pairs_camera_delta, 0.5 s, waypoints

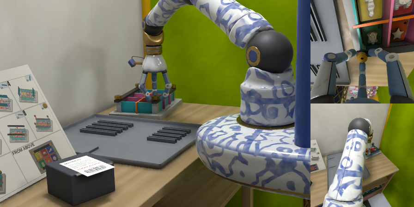R 0 -26 1823, 3 97 23, 84 -15 52, 36, tips 0 -26 146, 23 13 146, -22 13 146. Base. Camera 1286, -4 -97 -24

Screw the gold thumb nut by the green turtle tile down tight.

position x=+0 y=+0 z=+0 rotation rx=-1.9 ry=-59.7 rz=-14.1 grip=-1 thumb thumb_x=+0 thumb_y=+1 thumb_z=+0 index index_x=+0 index_y=+0 index_z=+0 middle middle_x=+0 middle_y=+0 middle_z=+0 | base forward=+0 left=+0 turn_left=+0.0
